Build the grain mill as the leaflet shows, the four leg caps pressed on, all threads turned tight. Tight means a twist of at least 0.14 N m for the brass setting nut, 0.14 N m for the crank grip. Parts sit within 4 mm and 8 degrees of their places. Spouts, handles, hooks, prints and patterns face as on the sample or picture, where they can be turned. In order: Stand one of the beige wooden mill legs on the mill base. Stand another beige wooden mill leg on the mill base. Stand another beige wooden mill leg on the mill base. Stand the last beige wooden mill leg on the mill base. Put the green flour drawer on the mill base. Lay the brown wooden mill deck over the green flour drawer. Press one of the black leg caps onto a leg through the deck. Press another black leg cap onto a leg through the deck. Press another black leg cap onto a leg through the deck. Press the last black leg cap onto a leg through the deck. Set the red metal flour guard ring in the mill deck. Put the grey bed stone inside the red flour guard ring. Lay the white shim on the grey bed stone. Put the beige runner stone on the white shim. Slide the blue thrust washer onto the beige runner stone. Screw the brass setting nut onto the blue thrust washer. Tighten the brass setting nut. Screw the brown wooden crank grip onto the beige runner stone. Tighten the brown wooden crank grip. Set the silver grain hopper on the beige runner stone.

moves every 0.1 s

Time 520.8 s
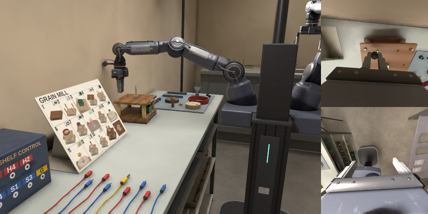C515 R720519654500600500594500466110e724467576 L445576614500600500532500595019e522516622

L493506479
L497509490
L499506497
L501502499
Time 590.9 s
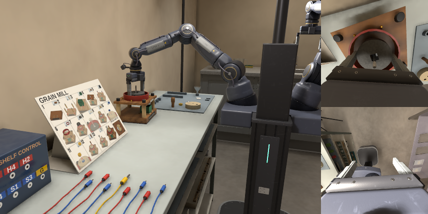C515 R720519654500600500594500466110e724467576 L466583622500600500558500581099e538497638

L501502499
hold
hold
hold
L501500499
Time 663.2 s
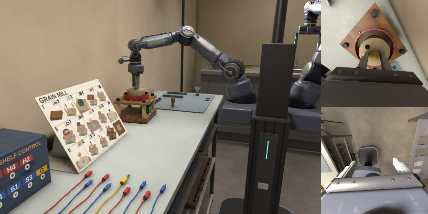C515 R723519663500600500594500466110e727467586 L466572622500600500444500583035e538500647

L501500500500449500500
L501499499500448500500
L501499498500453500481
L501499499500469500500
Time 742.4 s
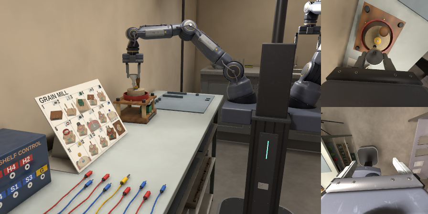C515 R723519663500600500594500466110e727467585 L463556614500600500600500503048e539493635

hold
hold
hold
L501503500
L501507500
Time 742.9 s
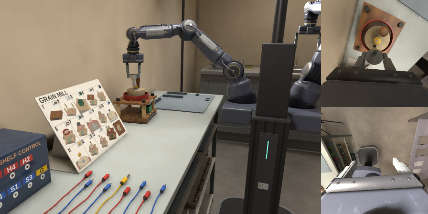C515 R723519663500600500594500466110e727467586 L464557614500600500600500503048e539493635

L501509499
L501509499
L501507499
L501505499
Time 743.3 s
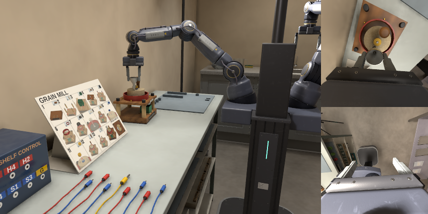C515 R723519663500600500594500466110e727467585 L464561614500600500600500503048e539493635

L501504499
L501503500
hold
L501500499
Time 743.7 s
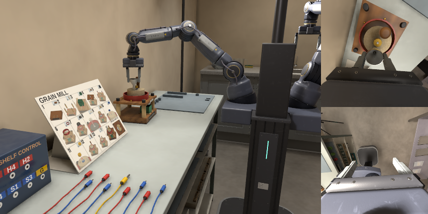C515 R723519663500600500594500466110e727467585 L464563615500600500600500503048e538494636

hold
hold
L501501499e498503503
L501503500
L501504500
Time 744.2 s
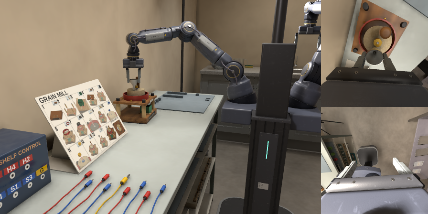C515 R723519663500600500594500466110e727467585 L464564615500600500600500503048e538495637

L501503499
L501502499
hold
hold
L501499499500500500511
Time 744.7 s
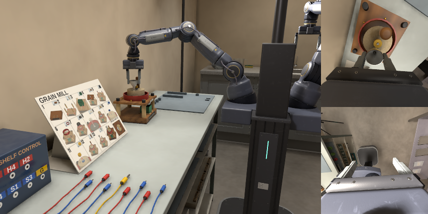C515 R723519663500600500594500466110e727467586 L464565615500600500600500503048e538495637

hold
hold
hold
hold
hold
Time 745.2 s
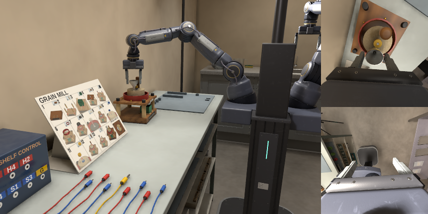C515 R723519663500600500594500466110e727467586 L464565615500600500600500503059e538495637

L501494499
L501487499500500500540
L506478499500500500540
L513473499500500500540
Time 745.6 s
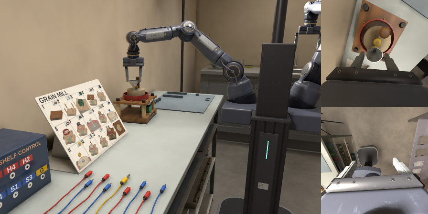C515 R723519663500600500594500466110e727467586 L464560614500600500600500503059e539493636

L526474500500500500540
L538479500500500500540
L545483500500500500540
L546484499
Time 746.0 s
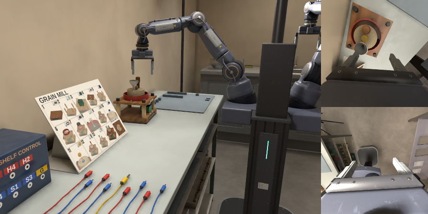C515 R723520663500600500594500466110e727467585 L479551615500600500600501503099e553480636

L543485499
L538487499
L528491499
L517495499
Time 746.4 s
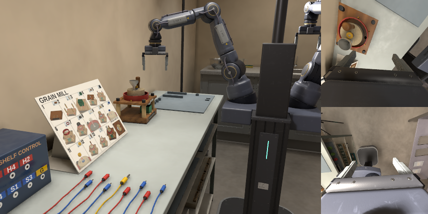C515 R723520663500600500594500466110e727467586 L493546615499600500600501503110e569469630

L508498499
L502499500
hold
hold
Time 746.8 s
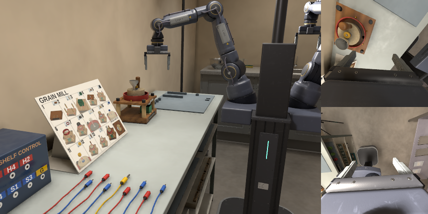C515 R723520663500600500594500466110e727467586 L496545615500600500600500503110e571468629

hold
hold
hold
hold
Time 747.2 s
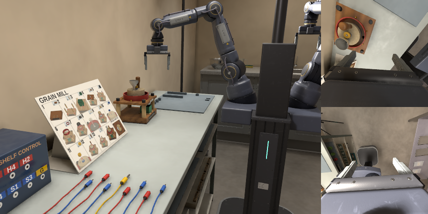C515 R723520663500600500594500466110e727467585 L496545615500600499600500503110e571468629

hold
hold
hold
hold
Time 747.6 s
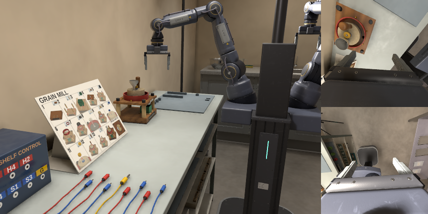C515 R723520663500600500594500466110e727467585 L496545615500600499600500503110e571468629

done
